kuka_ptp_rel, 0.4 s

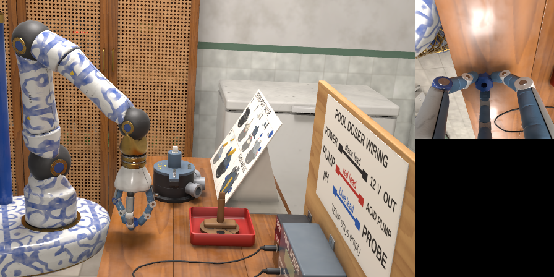R joints -21 -11 -69 132 -12 53 13, 232 -235 882, 0 1 -100, 60 -80 -1, 25, tips 0 -21 146, 17 10 146, -17 10 146. Torso joints 407. Camera -85 -1486 1507, 36 89 -30, 93 -36 6

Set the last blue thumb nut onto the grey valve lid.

PTP_REL {A1 -10.26, A2 -8.87, A3 5.20, A4 -3.80, A5 -7.00, A6 9.92, A7 -24.46}
GRIP(9.6)
SET_thumb({thumb_x 0.0, thumb_y 3.9, thumb_z -2.1})
SET_index({index_x -4.2, index_y -2.9, index_z -3.0})
SET_middle({middle_x 3.5, middle_y -2.8, middle_z -2.4})
SET_torso({t1 -0.9})
